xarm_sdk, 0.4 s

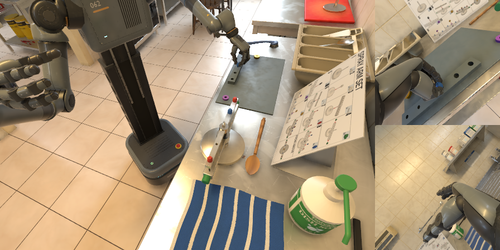R 547 -279 1349, 30 95 11, 93 -32 18, 96, tips 17 -13 122, 29 106 123, 6 107 125, -18 107 121. L 333 477 910, 3 -9 -100, -93 -36 1, 10, tips 16 -34 123, 25 -60 125, 6 -60 122, -13 -41 58. Base. Camera 955 -247 1529, -56 33 -76, 59 80 -9
right.set_servo_cartesian([546.8, -279.4, 1349.0, 58.0, -77.5, -166.2])
right.set_gripper_position(850)
right.move_thumb(16.8, -12.7, 121.9)
right.move_index(29.1, 106.0, 123.5)
right.move_middle(5.6, 107.0, 124.6)
right.move_ring(-18.0, 106.8, 121.1)
left.set_servo_cartesian([333.2, 477.1, 910.5, 179.6, -5.1, -68.6])
left.set_gripper_position(87)
left.move_thumb(16.2, -33.7, 123.1)
left.move_index(24.6, -59.6, 125.2)
left.move_middle(5.6, -60.4, 122.3)
left.move_ring(-13.4, -41.2, 57.7)
base.move(0.0, 0.0, 0.0)

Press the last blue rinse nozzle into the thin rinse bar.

right.set_servo_cartesian([546.6, -279.7, 1349.1, 58.0, -77.5, -166.2])
left.set_servo_cartesian([369.3, 443.3, 958.4, 179.5, -5.1, -68.6])
left.set_gripper_position(0)
left.move_thumb(19.0, -41.0, 120.9)
left.move_index(23.6, -50.5, 122.2)
left.move_middle(5.6, -60.5, 122.3)
left.move_ring(-13.2, -41.3, 57.2)
base.move(0.0, 0.1, 0.0)
